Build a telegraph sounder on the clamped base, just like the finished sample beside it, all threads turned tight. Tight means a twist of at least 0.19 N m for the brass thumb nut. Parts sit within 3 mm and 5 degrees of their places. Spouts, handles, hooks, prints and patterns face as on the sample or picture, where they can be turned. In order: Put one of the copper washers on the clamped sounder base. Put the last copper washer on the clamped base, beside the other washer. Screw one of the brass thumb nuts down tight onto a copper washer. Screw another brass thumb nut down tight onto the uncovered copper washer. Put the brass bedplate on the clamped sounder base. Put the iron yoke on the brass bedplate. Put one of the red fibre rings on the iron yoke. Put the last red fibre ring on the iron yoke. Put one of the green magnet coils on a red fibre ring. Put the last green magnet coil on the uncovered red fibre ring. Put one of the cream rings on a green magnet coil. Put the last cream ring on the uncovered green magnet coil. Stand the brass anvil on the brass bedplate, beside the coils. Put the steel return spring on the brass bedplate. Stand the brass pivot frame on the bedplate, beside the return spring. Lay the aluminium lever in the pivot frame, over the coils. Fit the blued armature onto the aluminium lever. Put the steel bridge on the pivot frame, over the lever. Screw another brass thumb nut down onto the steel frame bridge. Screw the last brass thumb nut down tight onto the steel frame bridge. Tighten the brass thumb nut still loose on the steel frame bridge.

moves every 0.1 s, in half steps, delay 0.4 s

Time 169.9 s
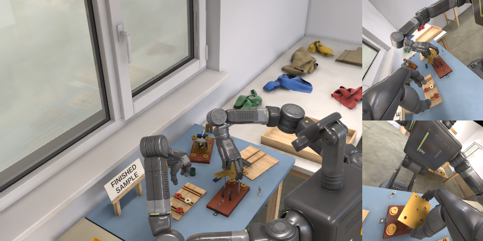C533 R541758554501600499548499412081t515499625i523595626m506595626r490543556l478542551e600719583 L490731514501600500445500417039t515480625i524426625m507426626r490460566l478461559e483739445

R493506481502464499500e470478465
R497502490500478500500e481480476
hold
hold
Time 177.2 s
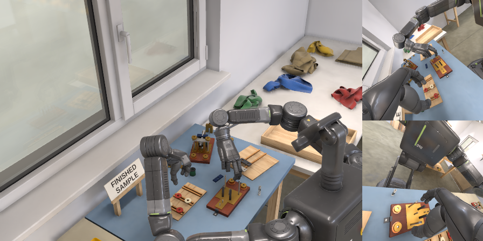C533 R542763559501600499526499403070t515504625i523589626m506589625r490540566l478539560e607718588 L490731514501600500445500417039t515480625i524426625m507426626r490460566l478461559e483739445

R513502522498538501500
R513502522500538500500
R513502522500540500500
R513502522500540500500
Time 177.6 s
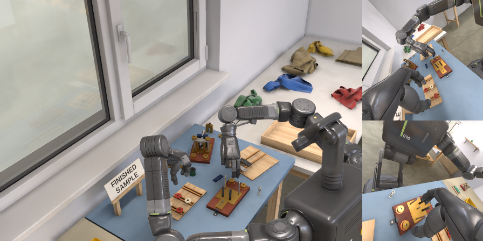C533 R544763563501600499497499400070t515504625i523589626m506589625r490540566l478539560e617718593 L490731514501600500445501417039t515480625i524426625m507426626r490460566l478461559e483739445

R515502521501538502500
R515502521501538502500e547492509
R513500522500540500500e544490507
R512500521500538500500e543492505
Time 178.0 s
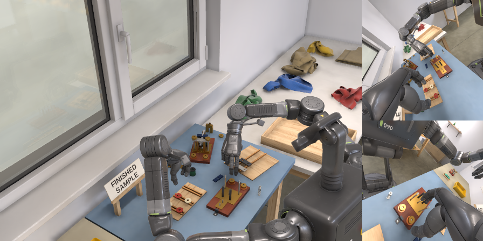C533 R546764568501600499469499405070t515504625i523589626m506589625r490540566l478539560e627718596 L490731514501600500445500417039t515480625i524426625m507426626r490460566l478461559e483739445

R512502521500538500500e541490503
R513502522501538502500
R513502522501540502500
R512500521500540500500
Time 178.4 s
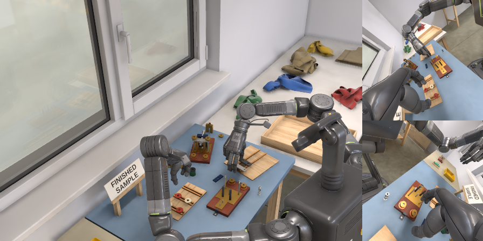C533 R549765573500600499443499418070t515504625i523589626m506589625r490540566l478539560e636716598 L491731514501600500445500417039t515480625i524426625m507426626r490460566l478461559e483739445

R512502521500538500500
R512502521501538502500
R512502521501538502500e532484495
R512502521500540500500e531478493
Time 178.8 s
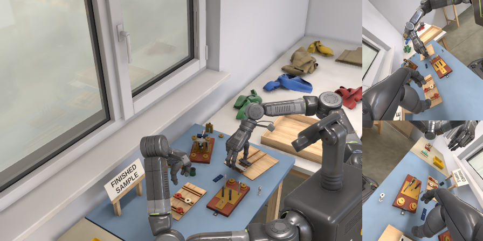C533 R551766578500600499422499437070t515504625i523589626m506589625r490540566l478539560e645714598 L491731514501600500445500417039t515480625i524426625m507426626r490460566l478461559e483739445

R513502522500540500500e525476492
R512500523500540500500e524480493
R512502521500538500500e519484493
R512502521500538500500e516482493
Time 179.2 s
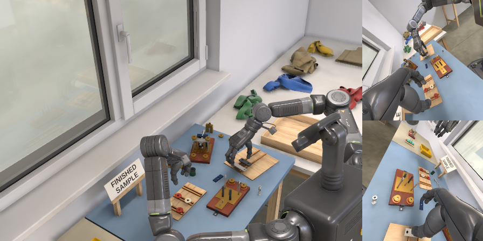C533 R553767582499600499408499461070t515504625i523589626m506589625r490540566l478539560e652711597 L491731514501600500445500417039t515480625i524426625m507426626r490460566l478461559e483739445

R512502521500540500500e513476490
R511500522500540500500
R512502521502538499500
R512502521502538499500e507490496
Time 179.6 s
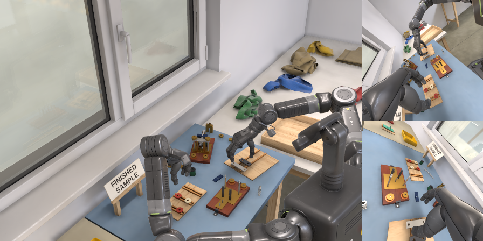C533 R555768587499600499401499489070t515504625i523589626m506589625r490540566l478539560e656707595 L491731514501600500445500417039t515480625i524426625m507426626r490460566l478461559e483739445

R511502519500540500500e507502500
R511502522501540502500
R512502521500540500500
R512502521500540500500
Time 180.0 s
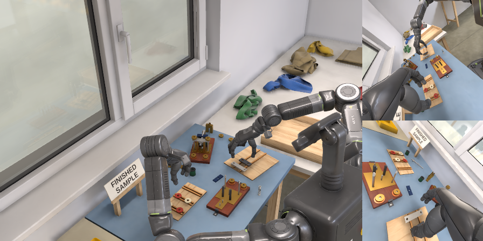C533 R557768592499600500401499516070t515504625i523589626m506589625r490540566l478539560e658703594 L491731514501600500445500417039t515480625i524426625m507426626r490460566l478461559e483739445

R512504521500540500500
R512506521500538500500
R511510522502538499500
R511518519502538499500e486516508
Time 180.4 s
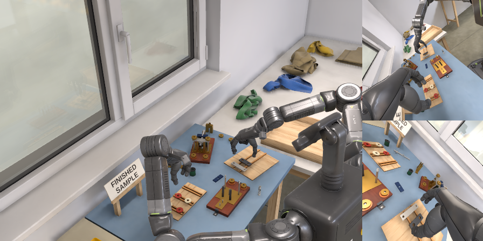C533 R560769597499600500412499548070t515504625i523589626m506589625r490540566l478539560e659703594 L491731514501600500445500417039t515480625i524426625m507426626r490460566l478461559e483739445

R509530515500530500500
R509542511500522500500
R506538506500512500500
R503528501
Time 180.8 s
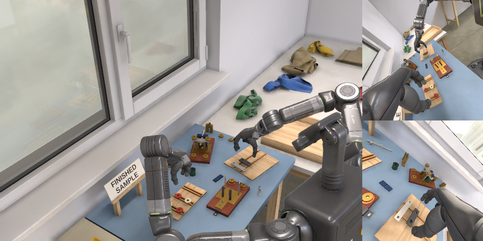C533 R561772601499600501426499567070t515504625i523589626m506589625r490540566l478539560e657704594 L491731514501600500445500417039t515480625i524426625m507426626r490460566l478461559e483739445

R502512499
hold
hold
hold
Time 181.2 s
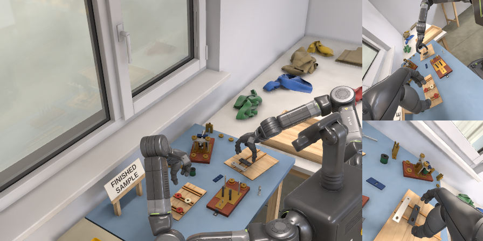C533 R562779603499600501434499575070t515504625i523589626m506589625r490540566l478539560e655708596 L491731514501600500445500417039t515480625i524426625m507426626r490460566l478461559e483739445

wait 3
R500504500
R499514498501500502500
R499524498501498502500
R501528497
R502524499
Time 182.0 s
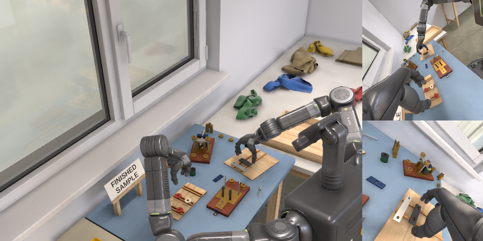C533 R562780603499600501433499575070t515504625i523589626m506589625r490540566l478539560e654708596 L491731514501600500445500417039t515480625i524426625m507426626r490460566l478461559e483739445

R502518499
R502508499
hold
hold
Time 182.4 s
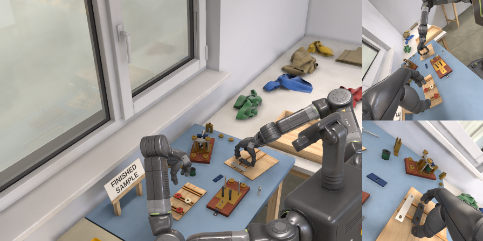C533 R562786603499600501433499574070t515504625i523589626m506589625r490540566l478539560e653711597 L491731514501600500445500417039t515480625i524426625m507426626r490460566l478461559e483739445

R502498499t500503500i500496500m500495500
hold
Rt500503500i500496500m500495500
Rt500503500i500496500m500495500
Rt500503500i500496500m500495500
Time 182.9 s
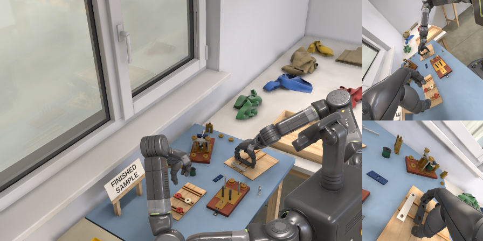C533 R562787602499600501433498574068t515505625i523588626m506588625r490540566l478539560e653712597 L491731514501600500445500417039t515480625i524426625m507426626r490460566l478461559e483739445

Rt500504500i500496500m500495500
Rt500499500i500496500m500499500
Ri500495500m500501500
Rt500503500i500499500m500498500r500500499
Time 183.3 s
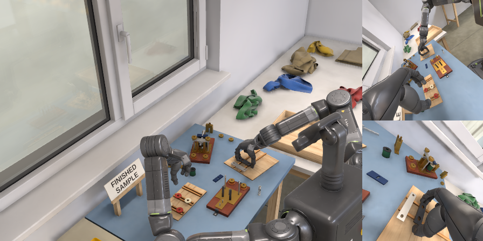C533 R562787602499600501433498574059t515508625i523583626m506582625r490540566l478539560e653712597 L491731514501600500445500417039t515480625i524426625m507426626r490460566l478461559e483739445

Rt501511500i500498500m500495499r500500497l501500498
Rt501517499i500496499m500492498l501500497
Ri500494499r500500497
Ri499493499m500492498r500500497l501500497
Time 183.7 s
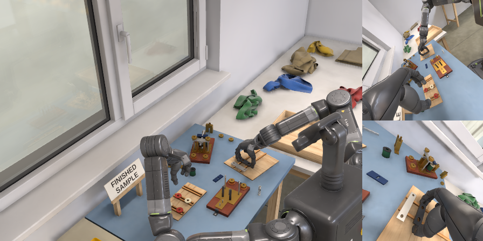C533 R562787603499600501433498574059t515507625i524580626m506581626r490540566l478539560e653712597 L491731514501600500445500417039t515480625i524426625m507426626r490460566l478461559e483739445

Rr500500497
Rt500515499r500500497l500500498
Rr500500497l500500498
hold
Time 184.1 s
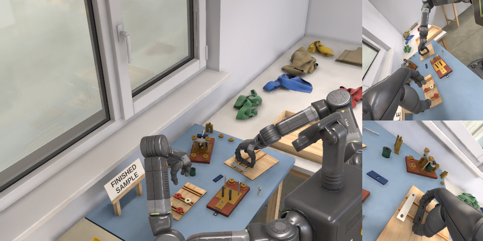C533 R562787602499600501433499574056t515509625i524580625m507580625r490540562l479539557e653712597 L491731514501600500445500417039t515480625i524426625m507426626r490460566l478461559e483739445

R502494499r500501497l500501498
R502488499e501488497
R502476499
R501462497r500501499l500501499
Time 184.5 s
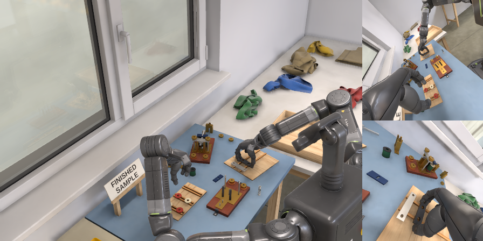C533 R562787603499600501433499574055t515509625i523580625m507579625r490540559l479539554e653712597 L491731514501600500445500417039t515480625i524426625m507426626r490460566l478461559e483739445

R495454484
R486446464500496500500
R475448443500494500500r499501499l500501499
R465456425500492500500e456464489
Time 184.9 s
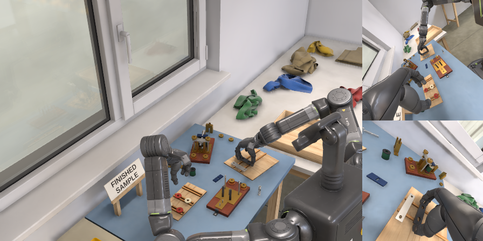C533 R562783602499600501433498574055t515509625i523580625m507579625r490541557l478541552e654709596 L491731514501600500445500417039t515480625i524426625m507426626r490460566l478461559e483739445

R460464412500490500500e445460486
R458464409500490500500
R459464408500490500500
R460464410500490500500
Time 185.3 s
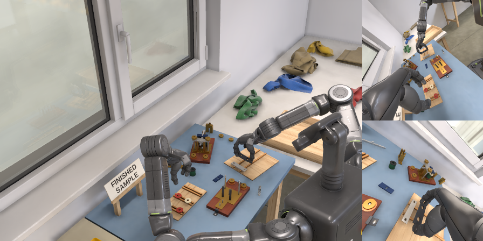C533 R557773592498600501430498571055t515509625i523580625m507579625r490542556l478542551e649703595 L491731514501600500445500417039t515480625i524426625m507426626r490460566l478461559e483739445

R461464411500490500500e437466472
R460464410498490501500e436464466
R460466412498490501500e438470467
R461470414500490500500e437476465
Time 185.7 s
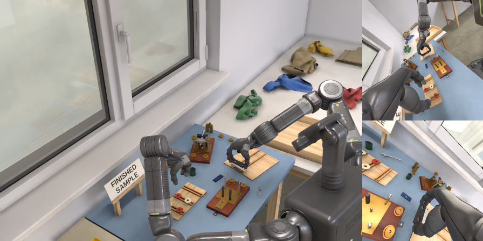C533 R548766573499600501425498566055t515509625i523580625m507579625r490542556l478542551e636697591 L490731514501600500445500417039t515480625i524426625m507426626r490460566l478461559e483739445

R468486426500490500500e441486467
R474512441e445498474
R486536464498496501500
R497550483
